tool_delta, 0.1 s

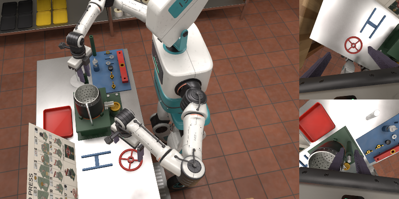R -315 1194 975, 1 100 0, 48 0 88, 35. L -78 1205 576, 0 100 0, -77 0 64, 128. Base. Camera 1409, 1 82 57, 100 -1 0

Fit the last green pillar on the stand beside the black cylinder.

R500501477 L500500500500500500500
